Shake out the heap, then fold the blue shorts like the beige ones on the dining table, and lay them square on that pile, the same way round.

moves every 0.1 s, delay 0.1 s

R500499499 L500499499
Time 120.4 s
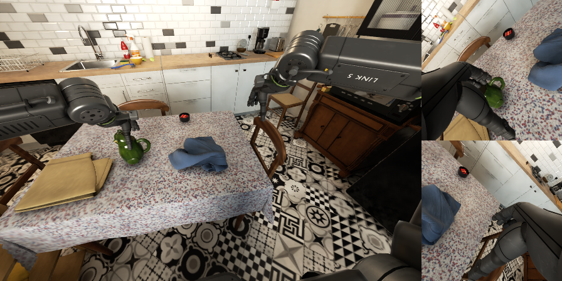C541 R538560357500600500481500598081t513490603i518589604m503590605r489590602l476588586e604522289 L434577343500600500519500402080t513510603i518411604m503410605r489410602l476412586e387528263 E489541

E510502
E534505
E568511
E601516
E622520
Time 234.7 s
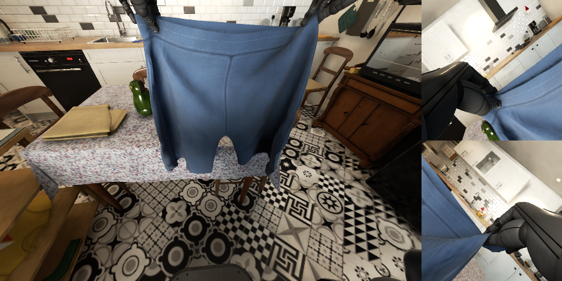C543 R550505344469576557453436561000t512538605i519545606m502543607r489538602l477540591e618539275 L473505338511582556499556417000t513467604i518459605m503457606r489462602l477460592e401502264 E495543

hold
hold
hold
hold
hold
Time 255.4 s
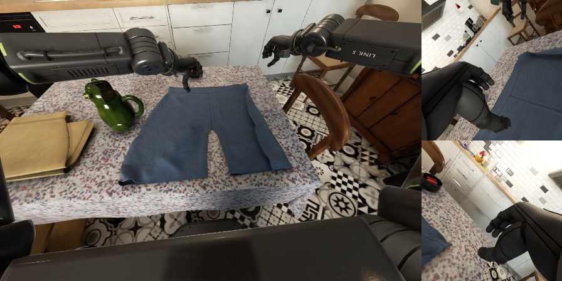C554 R555566394486592537468460586027t513520605i518559605m503559605r489559602l477561592e605527292 L487570361516595526448531420059t513497604i518425605m503425605r489425603l478425592e404527291 E494554

R501482497502501501500 L539505448503515495500e499509503
R501481498 L539507446503515495500e503512506
R501481497502501501500 L540508444503515495500e505514508
R501481498502502500500 L540510444503516495500
R501482497502502500500 L540511445504516495500
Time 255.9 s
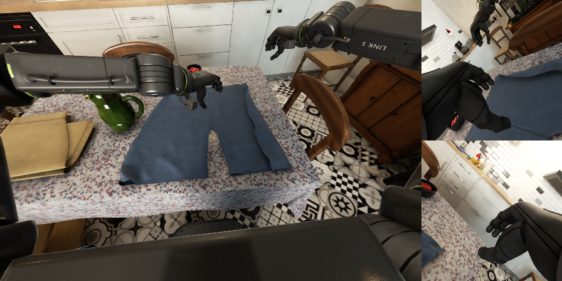C554 R556559394486591540470458585027t513520605i518559605m503559605r489559602l477561592e606526291 L502572342527593526436537433059t513497604i518425605m503425605r489425603l477424591e404530292 E494554

R501481498 L541512447504515495500
R501482498502501501500 L541513449504515495500
R501482498 L541514452503515495500e522524518
R501481498502501501500 L540515455503515495500
R501481497 L540517460503515495500
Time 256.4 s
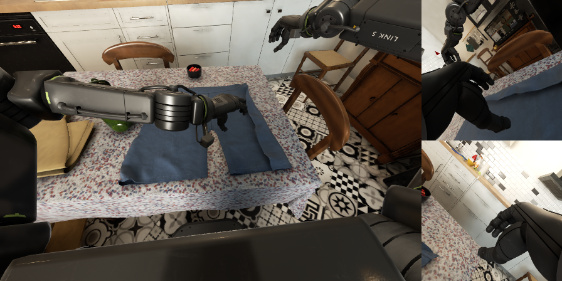C554 R557552394486590542471456585027t513520605i518559605m503559605r489559602l477561592e606524290 L519576322537589524426545449059t513497604i518425605m503425605r489425603l477424591e410539298 E494554

R501481497502501500500 L539518465503515495500
R501481498502501500500 L538520472503514496500
R501482498502502500500 L537522478503512496500
R500482498 L535528484
R500484498502501501500 L532532489
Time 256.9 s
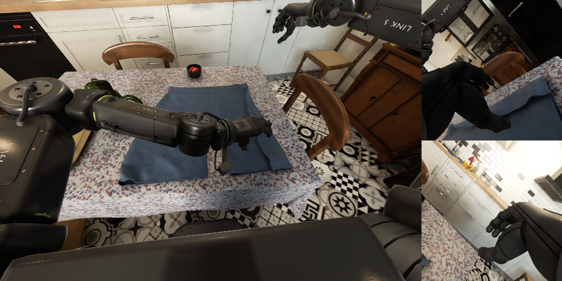C554 R557545393486589544473454584027t513520605i518559605m503559605r489559602l477561592e606522289 L534584309546586520421551466059t513497604i518425605m503425605r489425603l477424591e421549305 E494554

R500486498 L526532493e528533504
R500489498 L520527495
L512518497
hold
hold
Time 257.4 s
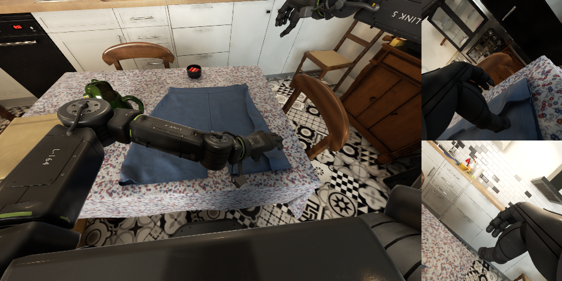C554 R558541393485588546474452584027t513520605i518559605m503559605r489559602l477561592e606521288 L544595306548585519420552469059t513497604i518425605m503425605r489425603l477424591e431562306 E494554

hold
hold
hold
Re498504501 L503500499
L507500500
L512500501
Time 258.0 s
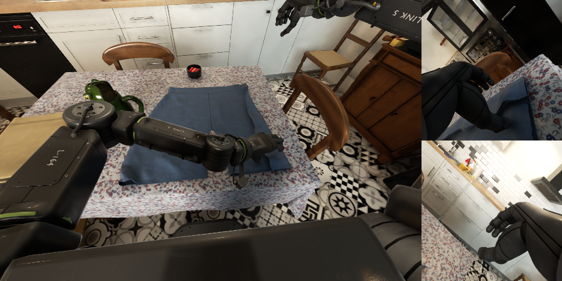C554 R558540393486588546474452584027t513520605i518559605m503559605r489559602l477561592e606521288 L545596306549585519420552469059t513497604i518425605m503425605r489425603l477424591e432563307 E494554

L516500501
L520500501
L522500502
L524498503
L524496505
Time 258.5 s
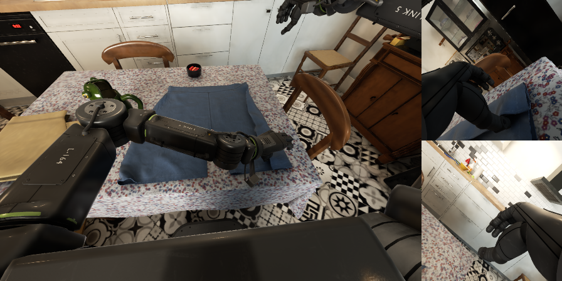C554 R558539393485588546474452584027t513520605i518559605m503559605r489559602l477561592e606521288 L552595307548585519420552469059t513497604i518425605m503425605r489425603l477424591e438563308 E494554

L525494506
L524493507
L524492506
L523490506e522502499
L523489507e521507498
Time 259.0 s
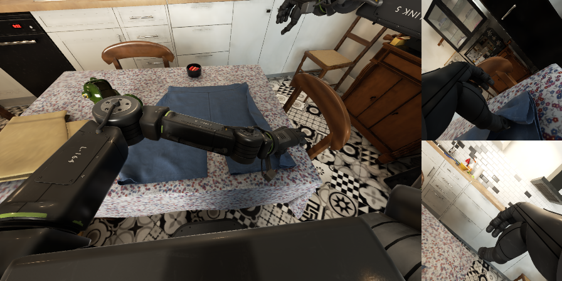C554 R557539393486588546474452584027t513520605i518559605m503559605r489559602l477561592e606521288 L562593310548586519420552469059t513497604i518425605m503425605r489425603l477424591e447561308 E494554

L523489507e521510497
L523490507
L523491507
L523492507
L523493508
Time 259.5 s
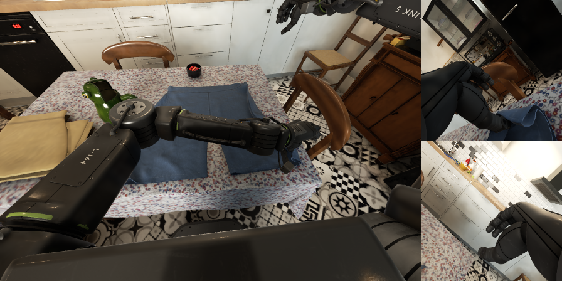C554 R557539393485588546474452584027t513520605i518559605m503559605r489559602l477561592e605521288 L571590313548586519420552469059t513497604i518425605m503425605r489425603l477424591e456563307 E494554

L522494508
L520495508
L516497506
L512498505
L507498503
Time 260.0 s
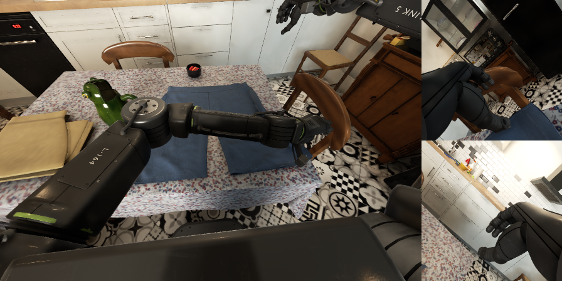C554 R557539393485588546474452584027t513520605i518559605m503559605r489559602l477561592e605521288 L579588316548586519420552469059t513497604i518425605m503425605r489425603l477424591e464560306 E494554

hold
hold
L500499499
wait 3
E505499
E524496
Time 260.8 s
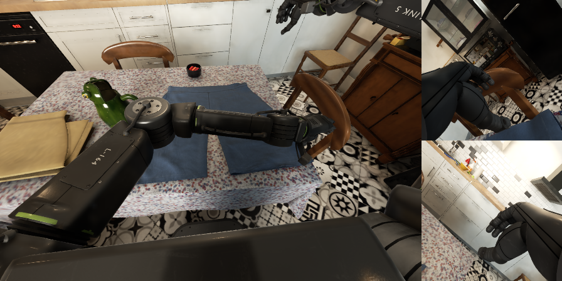C554 R557539393485588546474452584027t513520605i518559605m503559605r489559602l477561592e605521288 L581588316548585519420552469059t513497604i518425605m503425605r489425603l477424591e466560306 E494554

E555490
E585485
E603481
E600482
E576486
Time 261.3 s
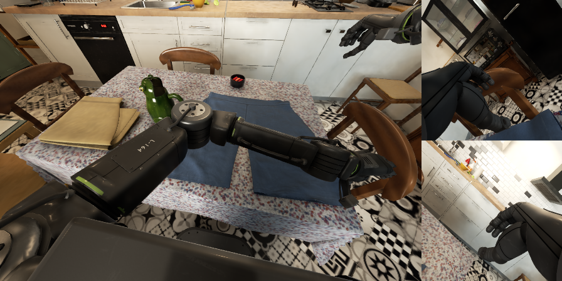C551 R608540363502588548504452588027t513520605i518559605m503559605r489559602l477561592e618522248 L605589283552585501415552498059t513497604i518425605m503425605r489425603l477424591e492561312 E514551

hold
hold
hold
hold
hold
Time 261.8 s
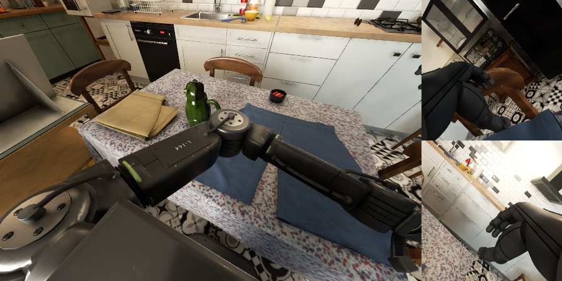C549 R633541338512588546522452585027t513520605i518559605m503559605r489559602l477561592e618522223 L613590260551585491416552515059t513497604i518425605m503425605r489425603l477424591e509562311 E526549

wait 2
B500497505
B501489518
L499500500500501500500 B502477536
B504467552
B505461562
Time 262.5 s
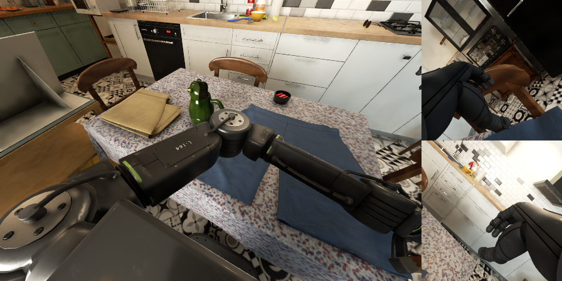C549 R633540337512588546522452585027t513520605i518559605m503559605r489559602l477561592e620523223 L613589260551585491416552516059t513497604i518425605m503425605r489425603l477424591e510562311 E526549

B506460564
B505464558
B503472544
L497498499 B501484526
hold
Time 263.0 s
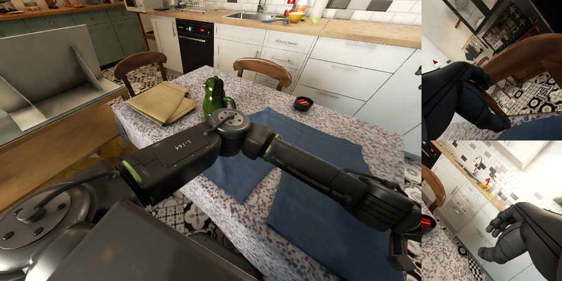C549 R632541338511588546522452585027t513520605i518559605m503559605r489559602l477561592e618522223 L612590260551586490416552516059t513497604i518425605m503425605r489425603l477424591e508562312 E526549

hold
hold
hold
hold
hold
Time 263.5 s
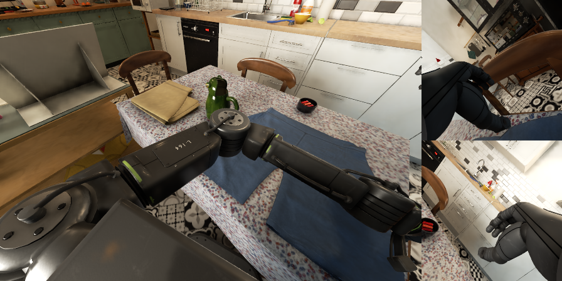C549 R633541338512588546522452585027t513520605i518559605m503559605r489559602l477561592e619522223 L613590260551585490416552516059t513497604i518425605m503425605r489425603l477424591e509562311 E526549

hold
hold
E493501
E470505
E437510
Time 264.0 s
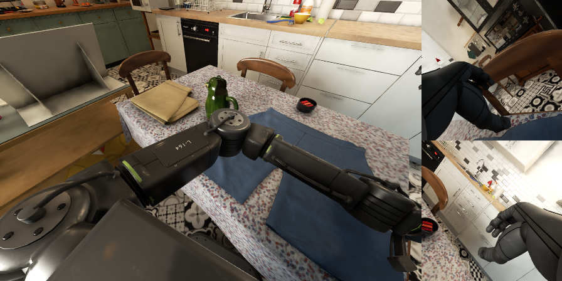C549 R632541338511588547522452585027t513520605i518559605m503559605r489559602l477561592e619522223 L613590260551585490416552516059t513497604i518425605m503425605r489425603l477424591e509562311 E526549

E405515
E386517
E387517
E408514
E443509
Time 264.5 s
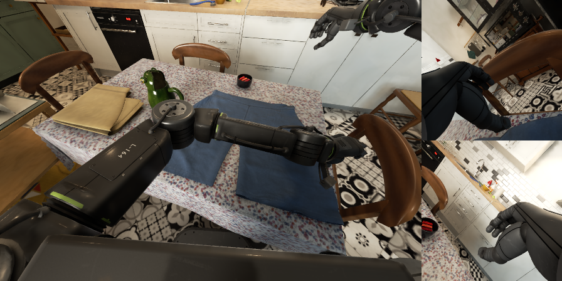C553 R573539386490588547483452586027t513520605i518559605m503559605r489559602l477561592e610521277 L589589307550585513417552478059t513497604i518425605m503425605r489425603l477424591e473561308 E500553

hold
hold
hold
hold
hold
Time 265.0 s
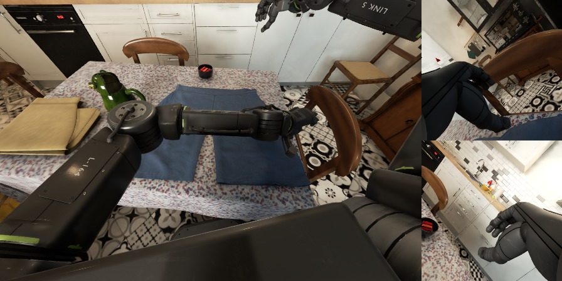C554 R541539398481588544466452581027t513520605i518559605m503559605r489559602l477561592e600521298 L573588324547585523423552462059t513497604i518425605m503425605r489425603l477424591e459560302 E489554

hold
L493496497500501501500t500495500i500504500m500503500r500502500l500503500
L485491496499503502500t500489500i500509500m500509500r500508500l500509500
L473485494499505504500t500487500i500512500m500512500r500511500l500510500e473484504
L463480492498507505500t500494500i500503500m500501500r500507500l499503499e465476505
Re499501501 L454476491498509506500t501482497i500509499m500504499r500506500l499502499
L448474490497511507500t500498500i500503500m500504500
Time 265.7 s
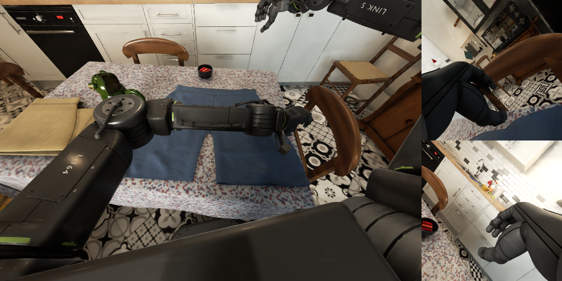C554 R541539398481588544466452581027t513520605i518559605m503559605r489559602l477561592e599521298 L566585323545587520420549465039t513486604i518435605m503434605r489434603l477434592e452556303 E489554

L444474490497512508500t500492499i500507499m500505499
L441476489497512508500t501481494i499513497m500509498
L440480490497512508500t500504501i500499500m500501500
L440484490497511508500i500495501m500499501
L440490490497509508500t499515503
